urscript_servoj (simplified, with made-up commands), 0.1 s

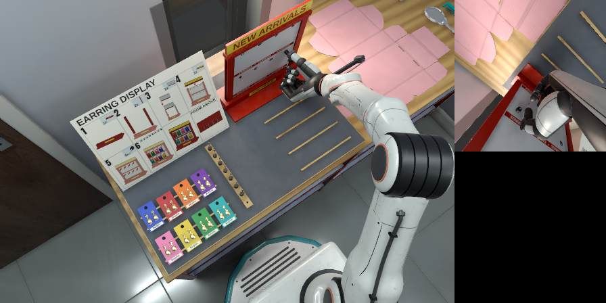R joints 39 34 103 74 32 57, 722 -352 147, 99 5 -12, -11 -6 -99, 9, tips 27 49 154, 24 96 156, 9 62 106, -14 57 94, -30 55 84. Torso joints 572. Base. Camera 259 200 1096, 30 -20 -93, -56 -83 0
servoj([0.6739, 0.5852, 1.8029, 1.2970, 0.5533, 0.9946])
rq_move(238)
set_thumb([0.027, 0.049, 0.154])
set_index([0.024, 0.096, 0.156])
set_middle([0.009, 0.062, 0.106])
set_ring([-0.014, 0.057, 0.094])
set_little([-0.030, 0.055, 0.084])
set_torso([0.572])
set_base([0.000, 0.000, 0.0000])

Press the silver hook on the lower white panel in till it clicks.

servoj([0.6531, 0.4916, 1.8864, 1.0541, 0.5080, 1.1017])
rq_move(222)
set_thumb([0.024, 0.039, 0.154])
set_middle([0.009, 0.062, 0.105])
set_base([0.000, 0.000, -0.0002])
